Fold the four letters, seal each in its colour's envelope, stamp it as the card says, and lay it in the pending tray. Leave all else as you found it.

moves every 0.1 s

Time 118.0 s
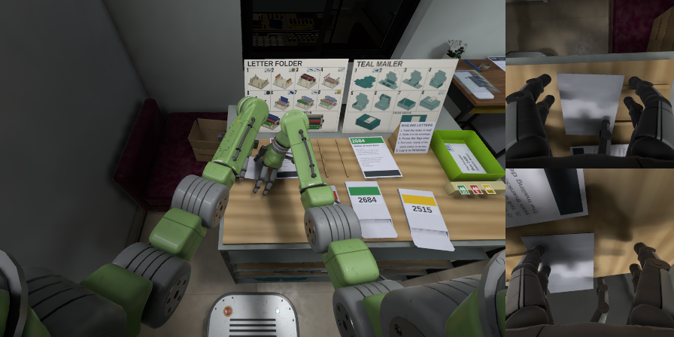C555 R506672359462592491498489401126t518426646i518574647m482574647r482426646e542618288 L485670370478597498505503600116t518566647i518434647m482434647r482566647e472608299 E500555

L498508499t501500500i500500499m500499500r500501500
Rt500501501 L498507499t500498500i500503500m500504500r500497500
Lt500501499i500495499m500496499r500504499
Lm500498499r500502499
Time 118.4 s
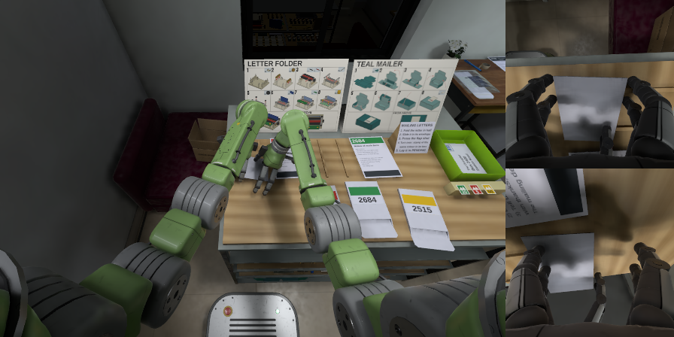C555 R507672359462592491498489401126t518426647i518574647m482574647r482426646e542618288 L485673370478598498505503600111t518564647i518437647m482437648r482564648e472610299 E500555

hold
hold
Lt500494500i500504500m500504500r500497500
Rt500502500
Li500504500m500504500r500496500
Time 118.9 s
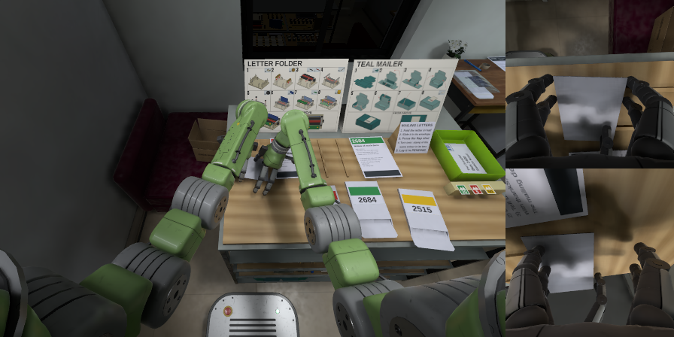C555 R507672359462592491498489401126t518426647i518574647m482574647r482426646e542618288 L485673370478598498505503600106t518560647i518438647m482438647r482563647e472610299 E500555

Li500504500m500504500r500496500
Li500504500m500504500
Lt500499500i500504500m500504500r500496500
Rt501502501 Lt500503500i500499500m500499500r500496500
Lt500501500i500501500m500501500r500500499
Lt500496501i500507501m500507501r500495501
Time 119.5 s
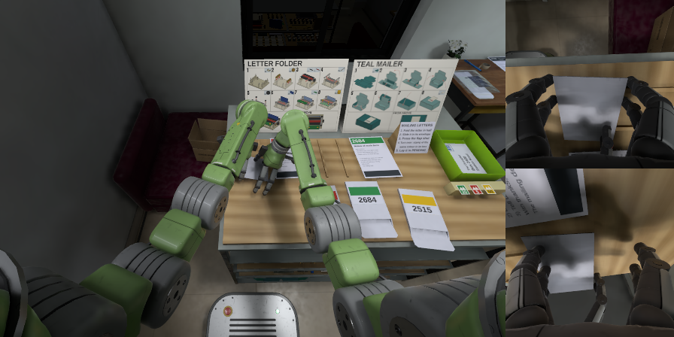C555 R507672359462592491498489401126t518426646i518574647m482574647r482426646e542618288 L485673370478598498505503600104t518561647i518440647m482440647r482559647e472610299 E500555

Lt500491500i500513501m500513501r500490501
Rt500502501 Lt500492501
Lr500490501
Lt500494501
L500500499
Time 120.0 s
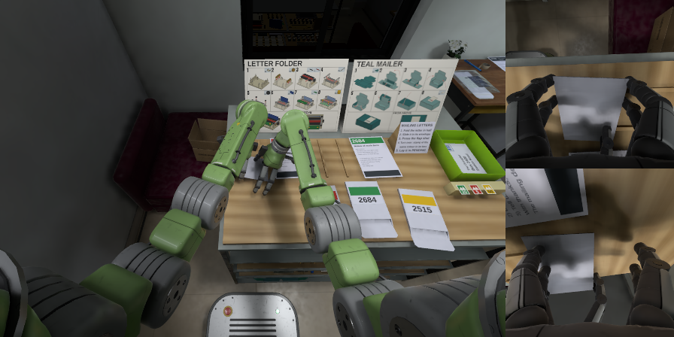C555 R507672359462592491498490401126t518426646i518574647m482574647r482426646e542618288 L485673370478598498505503600099t518558647i518443647m482443647r482558647e472610299 E500555

Lm500510501
Rt501502501
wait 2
R500494496
R502487492499501500500
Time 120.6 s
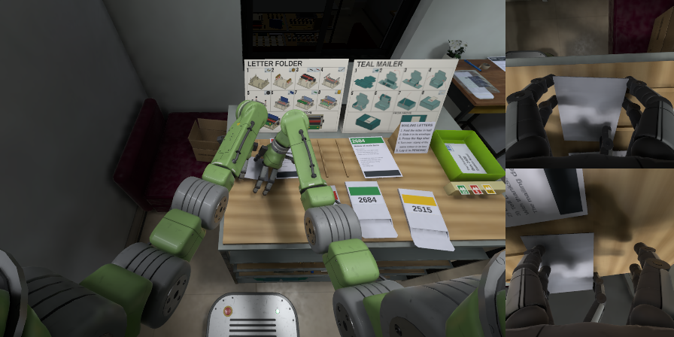C555 R507672358462592491498489401126t519427647i518574647m482574647r482426646e542618287 L485673370478598498505503600099t518558647i518443647m482443647r482558647e472610299 E500555

R507480486499502500500t500501500
R514479479498503500500t499499499 L499498498
R525482472497505500500 L499492497
R536487467497507499500 L500486496
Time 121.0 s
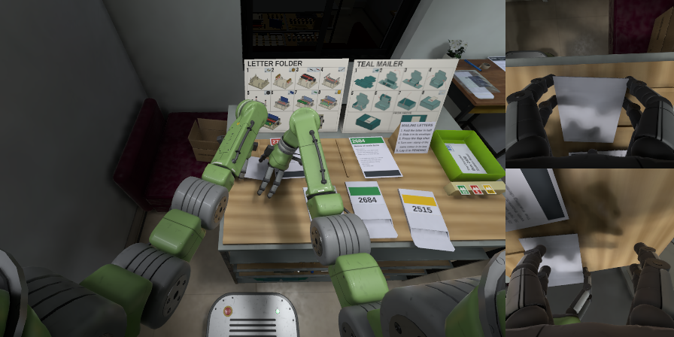C555 R512664351462592491494487401126t518427647i518574647m482574646r482426646e545616280 L485672370478598498505503600099t518558647i518443647m482443647r482558647e472610299 E500555

R542491463496509499500 L500480495500499500500
R540491464495511499500 L499480492500498500500
R524494474494517497500 L496486485501493500500
R505497488494522495500 L493494475501488499500
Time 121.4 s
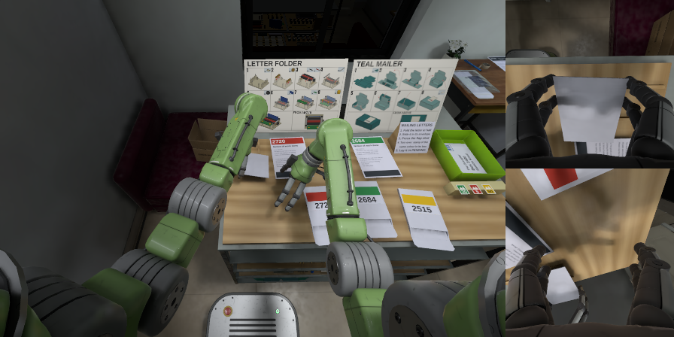C555 R526661339462592492480483403126t518426646i518574647m482574646r482426646e549615266 L484665368478598498502503600099t518558647i518443647m482443647r482558647e470608296 E500555

R486500502495525494500 L489500464501483498500
R474501510496526493500 L486503457501480498500
R469502514496527493500 L485504453501477498500
R469502514496527493500 L486504451501476498500
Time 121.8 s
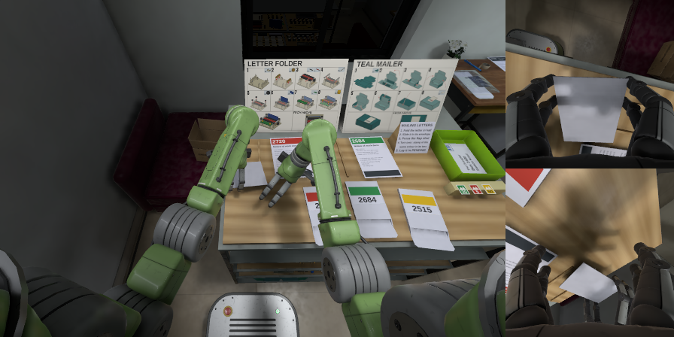C555 R521661340469595498445480419126t518426646i518574647m482574646r482426646e546615266 L481665353482598495478500597099t518558647i518443647m482443647r482558647e465612282 E500555

R469502514496527493500 L486504450501475498500e483507458
R470502514497527494500 L487504451501476498500e483507458
R469502515497527494500e484497517 L486504451501476498500e483506457
R469502515497527493500 L486505450501476498500e483508456
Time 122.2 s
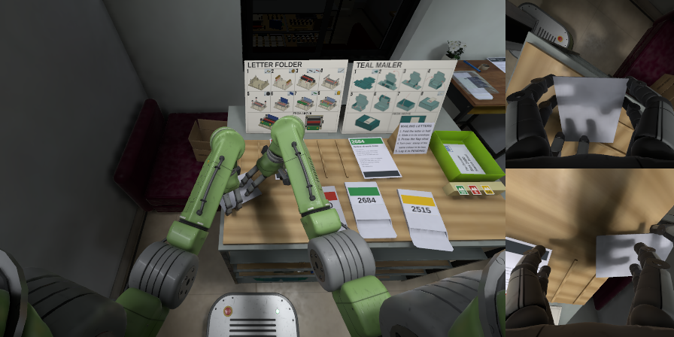C555 R508664347478598502417483447126t518426646i518574647m482574646r482426646e540614272 L475668334487599493446499584099t518558647i518443647m482443647r482558647e457616263 E500555

R470502515497527493500 L486505450500476497500
R470502515497528494500 L486504450500476497500
R470502514497527494500 L487504450501476498500
R470502514497526494500 L488505452501476498500
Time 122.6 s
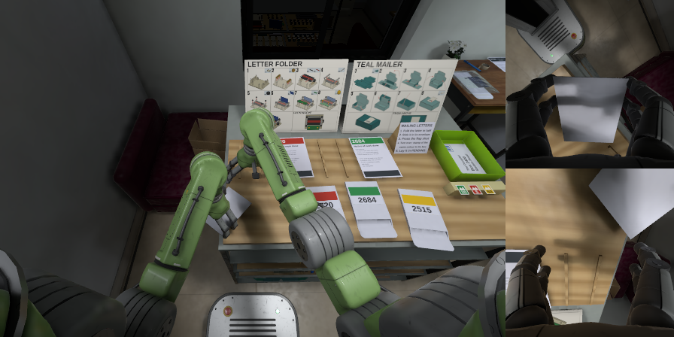C555 R494664354491600503401491489126t518426646i518574647m482574646r482426646e531609282 L469669311494600492418500557099t518558647i518443647m482443647r482558647e451616242 E500555

R473501513497524494500 L489504457501479498500
R477501511498521495500 L490503464500483498500
R484501508499516497500 L493503474500488499500
R490501506499511498500 L496502483500492500500
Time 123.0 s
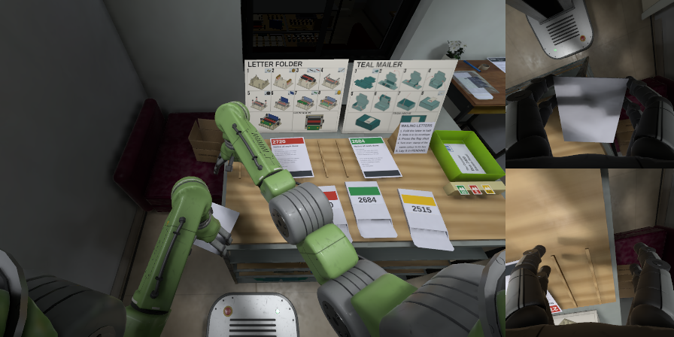C555 R485665359499600501401499517126t518426646i518574647m482574646r482426646e522602291 L466670297499600493407501537099t518558647i518443647m482443647r482558647e446617227 E500555

R496500503 L499501491499496500500
R499499500e498503502 L501500496
hold
Le500514502
